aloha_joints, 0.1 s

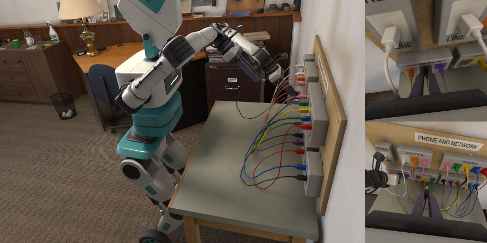R joints 130 9 -98 98 -93 82 -90, 503 27 304, 67 0 -74, 0 -100 0, 14. L joints 111 38 -118 90 -109 51 -118, 673 222 132, 65 0 -76, 0 -100 0, 14. Torso joints 289. Base. Camera 582 -1065 769, -32 80 -52, 95 30 -11
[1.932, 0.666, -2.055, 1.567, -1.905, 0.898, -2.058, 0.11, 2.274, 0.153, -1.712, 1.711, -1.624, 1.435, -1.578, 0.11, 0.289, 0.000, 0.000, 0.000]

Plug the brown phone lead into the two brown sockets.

[1.924, 0.666, -2.056, 1.566, -1.950, 0.876, -2.030, 0.00, 2.270, 0.153, -1.714, 1.705, -1.625, 1.433, -1.582, 0.00, 0.288, 0.000, 0.000, 0.000]
